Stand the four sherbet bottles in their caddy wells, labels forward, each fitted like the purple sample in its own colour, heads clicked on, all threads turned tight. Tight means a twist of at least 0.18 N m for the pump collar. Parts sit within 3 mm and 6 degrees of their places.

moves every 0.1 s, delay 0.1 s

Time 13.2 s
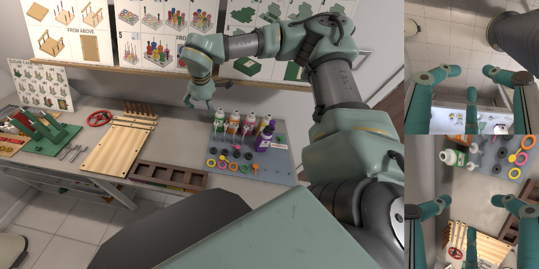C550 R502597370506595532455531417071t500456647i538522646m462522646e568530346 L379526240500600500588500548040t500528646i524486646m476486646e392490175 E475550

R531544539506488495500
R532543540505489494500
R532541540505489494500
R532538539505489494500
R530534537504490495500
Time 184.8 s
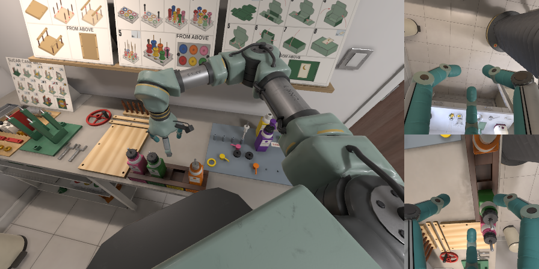C550 R474611337497600507428503430077t500453646i540523647m460523647e544545350 L379524240500600500588500548040t500528646i524486646m476486646e393489175 E475550

R564493516505492500500
R564494516505492500500
R564494515505492500500
R564494516505492500500
R564494516506492500500
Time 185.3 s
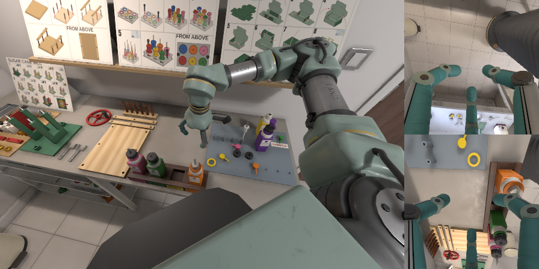C550 R502609345495599514437508422077t500453646i540523647m460523647e574542346 L379524240500600500588500548040t500528646i524486646m476486646e393489175 E475550

R564495516506492499500e565495473
R564495516506492499500
R564494516506492499500
R564495516506492499500
R563495517506492499500
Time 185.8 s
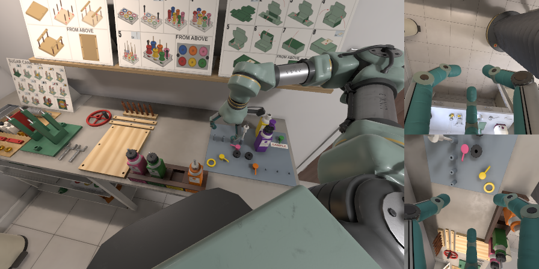C550 R527608352493597522447515417077t500453646i540523647m460523647e598542335 L379525240500600500588500548040t500528646i524486646m476486646e392490175 E475550

R563495517506492499500
R563495516506492499500
R564495515506492499500
R564498516506492499500
R563501518506492499500e529518453
